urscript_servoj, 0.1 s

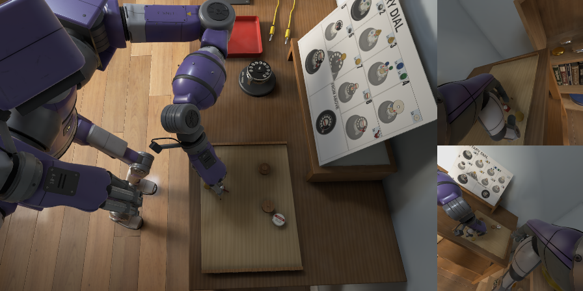R joints -21 113 115 134 114 -101 60, 311 -182 1202, 0 0 -100, 97 25 0, 96, tips 15 -12 123, 21 106 124, 4 106 125, -13 107 122. L joints 113 32 -90 126 49 -74 68, 444 -20 910, 0 0 -100, -86 51 0, 18, tips 17 -24 107, 17 -70 108, 6 -44 74, -10 -40 66. Torso joints 382. Base. Camera 531 -255 1732, -10 39 -92, 95 30 2
servoj([-0.3739, 1.9798, 2.0144, 2.3343, 1.9856, -1.7559, 1.0468]) # right
rq_move(0) # right
set_thumb([0.015, -0.012, 0.123]) # right
set_index([0.021, 0.106, 0.124]) # right
set_middle([0.004, 0.106, 0.125]) # right
set_ring([-0.013, 0.107, 0.122]) # right
servoj([1.9645, 0.5627, -1.5776, 2.1994, 0.8471, -1.2998, 1.1810]) # left
rq_move(208) # left
set_thumb([0.017, -0.024, 0.107]) # left
set_index([0.017, -0.070, 0.108]) # left
set_middle([0.006, -0.044, 0.074]) # left
set_ring([-0.010, -0.040, 0.066]) # left
set_torso([0.382])
set_base([0.000, 0.000, 0.0000])

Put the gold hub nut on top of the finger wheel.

servoj([1.9446, 0.5631, -1.5887, 2.1942, 0.8210, -1.2898, 1.1816]) # left
rq_move(213) # left
set_thumb([0.017, -0.026, 0.106]) # left
set_index([0.017, -0.068, 0.107]) # left
set_base([0.000, 0.000, 0.0002])
